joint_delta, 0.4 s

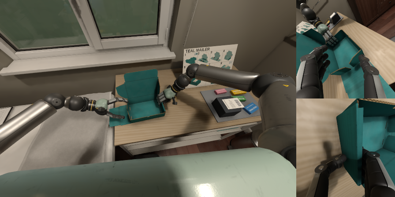R joints 74 45 -95 91 -55 12 39, 522 -137 31, -6 49 -87, -9 87 49, 5, tips 0 -6 142, 23 16 146, 0 16 146, -23 17 146. L joints 26 61 -43 110 -50 24 83, 437 121 123, 1 -89 -45, -74 29 -60, 83, tips 0 46 154, 23 -55 150, 0 -54 149, -23 -51 152. Torso joints 734. Base. Head -5 55. Camera 125 -5 670, 57 -5 -82, -9 -100 0

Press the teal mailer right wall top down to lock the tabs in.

R498499499499501499501495t500501500i500494498m500492497r500491496 L638400421590401261361484t500496500i500513501m500513501r500512501 B500500500 E500500
